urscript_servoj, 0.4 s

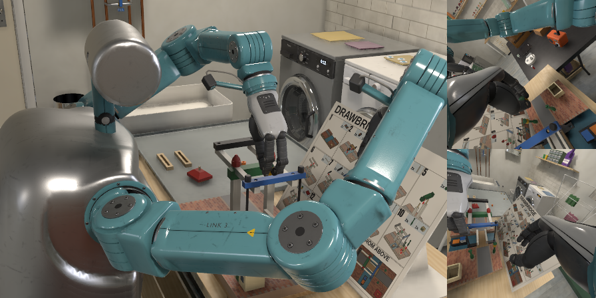R joints 122 55 -66 77 122 -97 -1, 507 -276 292, -27 27 -93, 71 71 0, 32, tips 15 23 124, 21 70 125, 4 70 125. L joints 136 2 -83 86 119 -64 -1, 391 -147 239, 5 4 -100, -1 100 4, 6, tips 15 -35 124, 21 -54 125, 5 -58 126. Torso joints 181. Base. Camera -45 -976 673, 36 85 -39, 92 -38 1
servoj([2.1346, 0.9651, -1.1568, 1.3385, 2.1302, -1.6899, -0.0114]) # right
rq_move(170) # right
set_thumb([0.015, 0.023, 0.124]) # right
set_index([0.021, 0.070, 0.125]) # right
set_middle([0.004, 0.070, 0.125]) # right
servoj([2.3767, 0.0356, -1.4507, 1.5032, 2.0848, -1.1178, -0.0250]) # left
rq_move(240) # left
set_thumb([0.015, -0.035, 0.124]) # left
set_index([0.021, -0.054, 0.125]) # left
set_middle([0.005, -0.058, 0.126]) # left
set_torso([0.181])
set_base([0.000, 0.000, 0.0000])

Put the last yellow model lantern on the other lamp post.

servoj([2.1319, 0.9659, -1.1571, 1.3396, 2.1305, -1.6880, -0.0121]) # right
set_thumb([0.015, 0.024, 0.124]) # right
servoj([2.2998, 0.0413, -1.5628, 1.6428, 1.9824, -0.9553, 0.0283]) # left
rq_move(255) # left
set_thumb([0.014, -0.045, 0.121]) # left
set_index([0.021, -0.052, 0.124]) # left
set_middle([0.005, -0.049, 0.121]) # left
